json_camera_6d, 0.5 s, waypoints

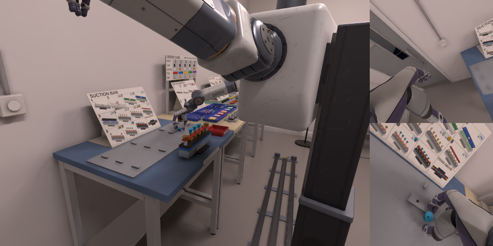R -31 28 1240, -3 96 29, -87 -17 46, 37, tips 15 21 125, 24 73 125, 6 73 125, -10 40 66, -21 39 59. L -184 -259 454, -1 96 28, 98 6 -19, 96, tips 15 12 123, 21 -106 124, 4 -106 125, -13 -107 122, -28 -104 102. Base. Camera 1257, 1 -96 -28
{"right": {"position": [-0.031, 0.028, 1.240], "rotation": [-0.485, 0.241, -0.841, -0.874, -0.165, 0.457], "gripper": 0.037, "thumb": [0.015, 0.021, 0.125], "index": [0.024, 0.073, 0.125], "middle": [0.006, 0.073, 0.125], "ring": [-0.010, 0.040, 0.066], "little": [-0.021, 0.039, 0.059]}, "left": {"position": [-0.184, -0.259, 0.454], "rotation": [0.198, -0.275, 0.941, 0.980, 0.063, -0.187], "gripper": 0.096, "thumb": [0.015, 0.012, 0.123], "index": [0.021, -0.106, 0.124], "middle": [0.004, -0.106, 0.125], "ring": [-0.013, -0.107, 0.122], "little": [-0.028, -0.104, 0.102]}, "base": [0.000, 0.000, 0.000]}

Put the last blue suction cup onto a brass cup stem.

{"right": {"position": [-0.030, 0.028, 1.240], "rotation": [-0.485, 0.241, -0.841, -0.874, -0.165, 0.457], "gripper": 0.021, "thumb": [0.015, 0.030, 0.125], "index": [0.024, 0.064, 0.125], "middle": [0.006, 0.065, 0.125], "ring": [-0.010, 0.040, 0.065], "little": [-0.021, 0.039, 0.059]}, "left": {"position": [-0.184, -0.259, 0.454], "rotation": [0.198, -0.276, 0.941, 0.980, 0.063, -0.187], "gripper": 0.096, "thumb": [0.015, 0.012, 0.123], "index": [0.021, -0.106, 0.124], "middle": [0.004, -0.106, 0.125], "ring": [-0.013, -0.107, 0.122], "little": [-0.028, -0.104, 0.102]}, "base": [0.000, 0.000, 0.000]}
